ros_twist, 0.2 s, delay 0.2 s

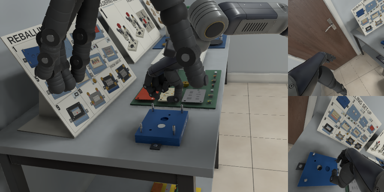R 444 -126 69, 0 0 -100, 93 -36 0, 12, tips 18 27 107, 17 66 108, 6 44 73, -10 41 64, -22 39 58. L 362 290 302, 0 0 -100, -100 0 0, 96, tips 15 12 123, 21 -106 124, 4 -106 125, -13 -107 122, -28 -104 102. Base. Camera 272 521 390, 30 -86 -41, -95 -29 -9

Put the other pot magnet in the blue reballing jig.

right_twist: {linear: {x: -0.010, y: -0.275, z: -0.003}, angular: {x: 0.00, y: -0.01, z: -0.12}}
right_gripper: {position: 0.013}
right_thumb: {thumb_x: 0.000, thumb_y: 0.000, thumb_z: 0.000}
right_index: {index_x: 0.000, index_y: 0.000, index_z: 0.000}
right_middle: {middle_x: 0.000, middle_y: 0.000, middle_z: 0.000}
right_ring: {ring_x: 0.000, ring_y: 0.000, ring_z: 0.000}
right_little: {little_x: 0.000, little_y: 0.000, little_z: 0.000}
left_twist: {linear: {x: 0.000, y: -0.002, z: 0.001}, angular: {x: 0.00, y: 0.00, z: 0.00}}
left_gripper: {position: 0.096}
left_thumb: {thumb_x: 0.000, thumb_y: 0.000, thumb_z: 0.000}
left_index: {index_x: 0.000, index_y: 0.000, index_z: 0.000}
left_middle: {middle_x: 0.000, middle_y: 0.000, middle_z: 0.000}
left_ring: {ring_x: 0.000, ring_y: 0.000, ring_z: 0.000}
left_little: {little_x: 0.000, little_y: 0.000, little_z: 0.000}
cmd_vel: {linear: {x: 0.000, y: 0.000}, angular: {z: 0.00}}
